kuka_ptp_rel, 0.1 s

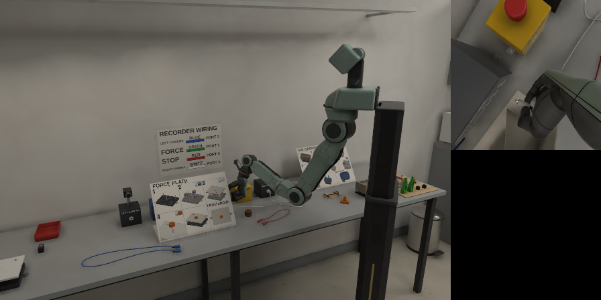R joints 14 21 95 17 -101 122, 684 -52 915, 60 61 -52, -29 -45 -85, 1, tips 22 40 128, 25 67 130, 8 54 75, -14 51 68. Torso joints 671. Base. Camera -137 1479 1707, 45 -85 -28, -88 -47 -3

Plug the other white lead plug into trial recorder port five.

PTP_REL {A1 -1.32, A2 1.38, A3 -3.17, A4 -0.18, A5 0.80, A6 2.69}
GRIP(0.0)
